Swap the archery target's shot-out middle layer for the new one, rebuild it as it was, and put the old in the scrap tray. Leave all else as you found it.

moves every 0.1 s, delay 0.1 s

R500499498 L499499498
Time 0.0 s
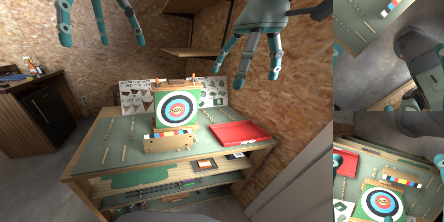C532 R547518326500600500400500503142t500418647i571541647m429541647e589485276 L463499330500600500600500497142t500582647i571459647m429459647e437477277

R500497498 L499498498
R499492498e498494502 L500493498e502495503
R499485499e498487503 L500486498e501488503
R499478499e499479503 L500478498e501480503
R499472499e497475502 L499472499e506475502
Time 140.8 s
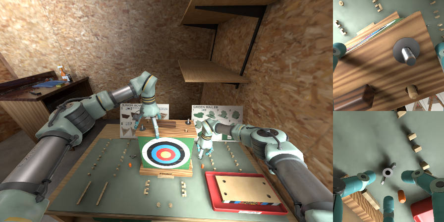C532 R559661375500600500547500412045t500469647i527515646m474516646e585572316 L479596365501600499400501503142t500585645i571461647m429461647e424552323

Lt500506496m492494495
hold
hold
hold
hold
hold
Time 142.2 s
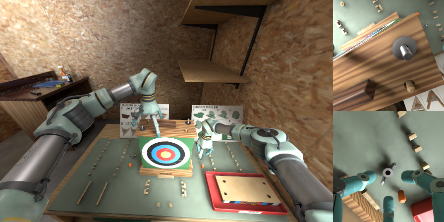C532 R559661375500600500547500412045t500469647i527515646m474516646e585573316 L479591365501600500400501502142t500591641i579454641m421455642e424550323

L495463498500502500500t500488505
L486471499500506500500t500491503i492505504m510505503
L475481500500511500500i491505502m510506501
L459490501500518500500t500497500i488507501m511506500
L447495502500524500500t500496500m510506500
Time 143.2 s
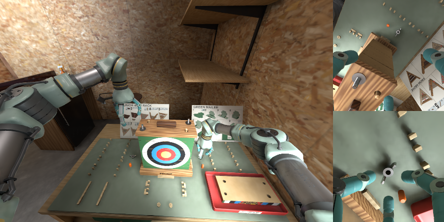C532 R559661375500600500547500412045t500469647i527515646m474516646e586573316 L447580367500600500414500552102t500565647i550472647m452473647e406537314

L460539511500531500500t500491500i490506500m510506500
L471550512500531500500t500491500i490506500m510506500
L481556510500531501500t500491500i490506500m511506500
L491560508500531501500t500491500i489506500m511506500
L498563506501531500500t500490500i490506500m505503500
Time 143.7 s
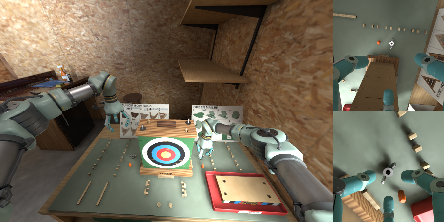C532 R559661375500600500547500412045t500469647i527515646m474516646e586573316 L432603373500600499452501588067t500550647i534480647m469482647e398548311

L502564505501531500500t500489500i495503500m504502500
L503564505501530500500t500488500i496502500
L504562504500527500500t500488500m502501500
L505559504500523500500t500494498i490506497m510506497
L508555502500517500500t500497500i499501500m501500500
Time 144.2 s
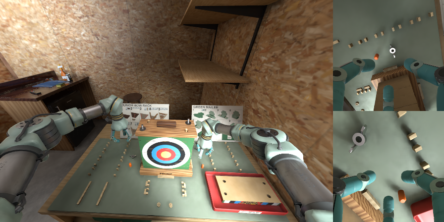C532 R559661375500600500547500412045t500469647i527515646m474516646e586573316 L433631376500600499493501600045t500533647i526485647m474485646e400564313

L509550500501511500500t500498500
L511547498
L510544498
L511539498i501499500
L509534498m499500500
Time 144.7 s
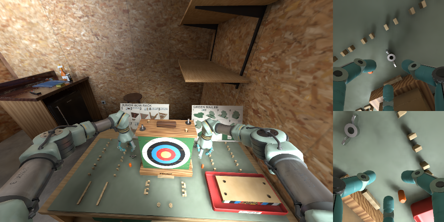C532 R559661375500600500547500412045t500469647i527515646m474516646e586572316 L437653376500600499503501600045t500531647i526485647m474484647e406576314

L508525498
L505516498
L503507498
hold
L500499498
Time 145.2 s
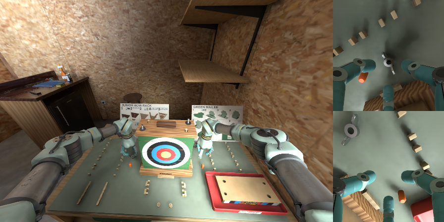C532 R559661375500600500547500412045t500469647i527515646m474516646e586572316 L439661376500600500503500600046t500531647i527485647m473484647e409581315

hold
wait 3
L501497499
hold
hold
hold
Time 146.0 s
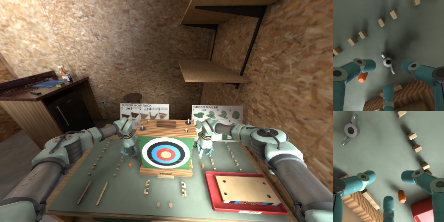C532 R559661375500600500547500412045t500469647i527515646m474516646e586573316 L439660376500600500503500600046t500531647i527485647m473484647e409581315

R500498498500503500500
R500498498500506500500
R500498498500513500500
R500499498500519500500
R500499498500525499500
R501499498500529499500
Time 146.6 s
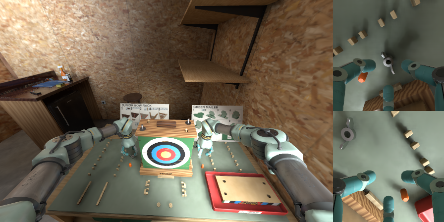C532 R559661375500600500535500406045t500469647i527515646m474516646e586573316 L439660376500600500503500600046t500531647i527485647m473484647e409581315

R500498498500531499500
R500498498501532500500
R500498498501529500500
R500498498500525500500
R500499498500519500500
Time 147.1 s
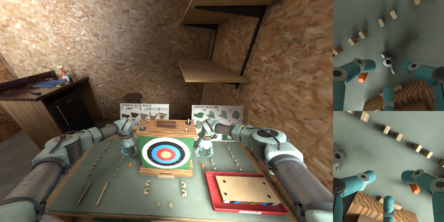C532 R559661375500600500490500401045t500469647i527515646m474516646e586573315 L439660376500600500503500600046t500531647i527485647m473484647e409581315

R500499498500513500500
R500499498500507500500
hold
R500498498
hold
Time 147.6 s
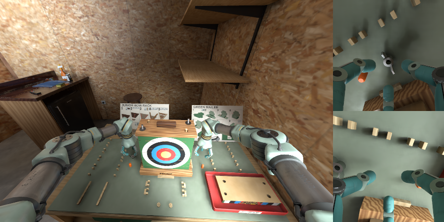C532 R559661375500600500471500404045t500469647i527515646m474516646e586574315 L439660376500600500503500600046t500531647i527485647m473484647e409581315

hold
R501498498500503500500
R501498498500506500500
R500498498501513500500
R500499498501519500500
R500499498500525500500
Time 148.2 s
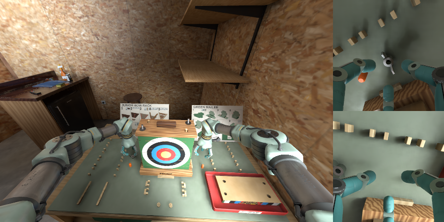C532 R559660375500600500462500408045t500469647i527515646m474516646e586574315 L439660376500600500503500600046t500531647i527485647m473484647e409581315

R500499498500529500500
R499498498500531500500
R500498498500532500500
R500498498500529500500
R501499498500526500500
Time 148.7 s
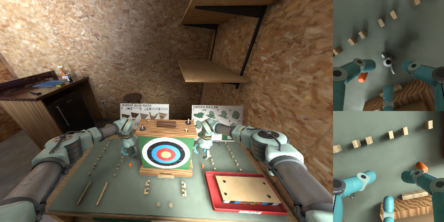C532 R559661375500600500425500433045t500469647i527515646m474516646e586574315 L439660376500600500503500600046t500531647i527485647m473484647e409581315

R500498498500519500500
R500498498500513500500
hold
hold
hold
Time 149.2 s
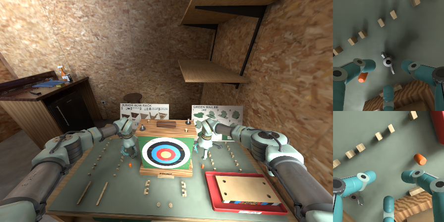C532 R559661375500600500412500453045t500469647i527515646m474516646e586575315 L439660376500600500503500600046t500531647i527485647m473484647e409581315

R500499499500498500500 L500501498500501500500
R500499500500495500500 L500503498
R499499502500490500500 L500508498500502500500
R499498503501486500500 L500512498500502500500
R498498504501481500500 L500517498500502500500
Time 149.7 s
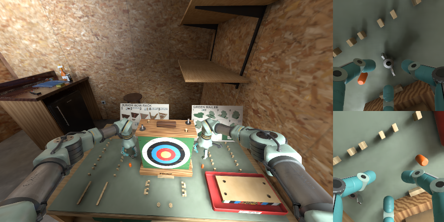C532 R559661376500600499416500446045t500469647i527515646m474516646e585575315 L439663376500600500505500600046t500531647i527485647m473484647e410581315

R499498506501478500500 L501518499501502500500t500496500i496502500m504502500
R498498507500476500500 L501517498t500495500i495503500m505503500
R498498507500476500500 L501514498t500495500
R498499506500476500500 L500509498500500500500t500495500i495503500m505503500
R498499505500476500500 L500506498t500495500i495503500m505503500
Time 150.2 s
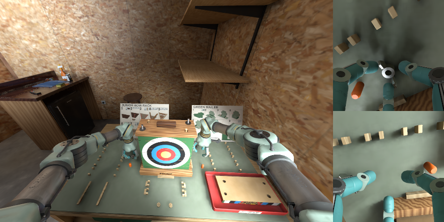C532 R558661380500600500438500421045t500469647i527515646m474516646e581575317 L439670376500600500507500600036t500526647i522487647m478487647e413586314

R499499505500477500500 Lt500495500i495503500m505503500
R499498504500480500500 Lt500495500i495503500m505503500
R499498502501485500500 Lt500495500i495503500m505503500
R499498500501490500500 Lt500495500i495503500m505503500
Lt500495500i495503500m505503500
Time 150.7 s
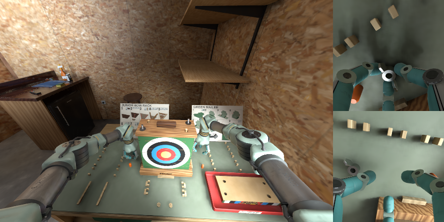C532 R557661383500600500466500406045t500469647i527515646m474516646e575577318 L439672376500600500507500600019t500518647i515491647m485491647e414587314

Lt500500499i494503500m501501500
L500496498t500496498i495503497m505503497
L501493498t500493496i492505494m509506494
L501485499t500490496i489507493m513507493
L501475499t500490496m511507494
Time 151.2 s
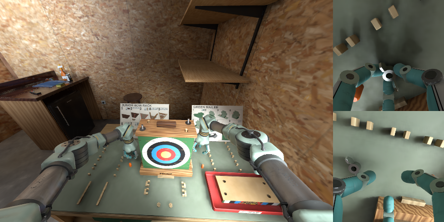C532 R557661383500600500468500405045t500469647i527515646m474516646e575577318 L439671376500600500507500600016t500517646i513493646m486492647e413587314

L500461498500499500500
L500450498500498500500e489476502
L501440498500497500500
L501435498500497500500
L502432498500497500500
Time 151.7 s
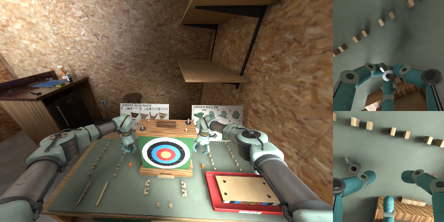C532 R557661383500600500467500405045t500469647i527515646m474516646e575577318 L439652376500600500504500600015t500517646i513493646m487492646e408578315

L502432498500496500500
L502432498499496500500
L502432498
L502432498499497500500
L502432498500497500500
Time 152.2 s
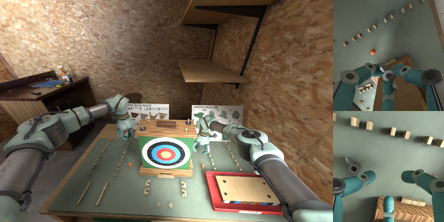C532 R557661383500600500467500405045t500469647i527515646m474516646e575577318 L440622376500600500499500600015t500517646i513493646m487492646e403560315

L504433497500496500500
L506433494500496500500
L511435490500497500500
L516437485500497500500
L523443480500497500500
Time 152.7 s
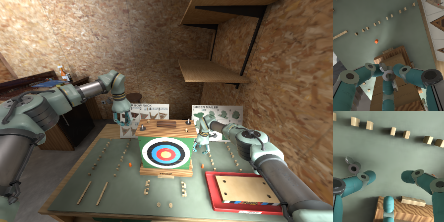C532 R557661383500600500467500405045t500469647i527515646m474516646e575577318 L443591374500600500494500600015t500517646i513493646m487492646e405539314

L529449476500497500500m510508495
L536461474500497500500
L543472473499497500500
L546485474499496500500e522496508
L545493476e522502510
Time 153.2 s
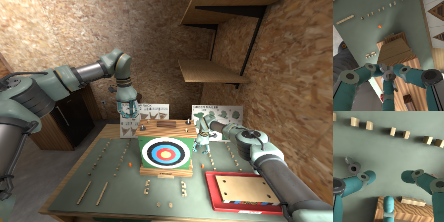C532 R557661383500600500467500405045t500469647i527515646m474516646e575577318 L457575365500600500489500599015t500517647i513493646m486492647e409530313

L535499482500498500500
L524500487500499500500
L512499493500499500500
hold
hold
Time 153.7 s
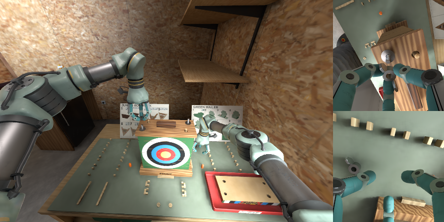C532 R557661383500600500468500405045t500469647i527515646m474516646e574577318 L469575359500600500486500599015t500517647i513493646m486492647e415530315

L499499498
hold
Li491506495m510508494
hold
hold
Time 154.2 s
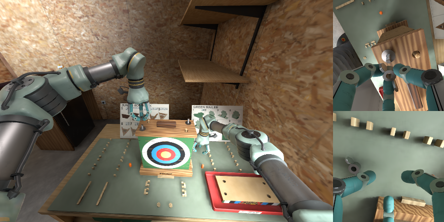C532 R557661383500600500467500405045t500469647i527515646m474516646e575577318 L469575359500600500486500599015t500517647i513493646m486493647e415530316

R500498496
hold
hold
L500499499
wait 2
R501498497 L501499498
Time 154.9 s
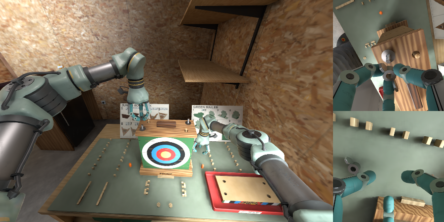C532 R557661383500600500467500405045t500469647i527515646m474516646e575577318 L469575359500600500486500599015t500517647i513493646m486493647e415530316

R503498496 L502499498 B500500502
R506498495500501500500 L505499499500501500500 B500500504
R508498494 L507499500 B500500507
R511498493500502500500 L510499500500502500500 B500500509
R514498492500503500500 L512499501500503500500 B500500512
R517498491500504500500 L515498501500503500500 B500500513
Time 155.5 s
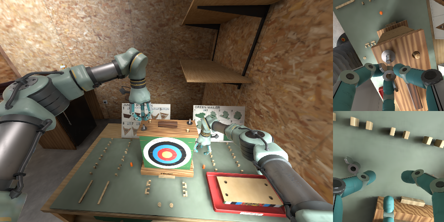C532 R560661382500600500466500406045t500469647i527515646m474516646e579576317 L472575359500600500488500599015t500517647i513493646m486493647e418530316

R519498490500504500500 L517498501500503500500 B500500515
R522498488500504500500 L519498501501504500500 B500500517
R524498487500504500500 L520499501501505500500 B500500519
R525498486500504500500 L522499501500505500500 B500500521
R526498485500505500500 L524499501500505500500 B500500522
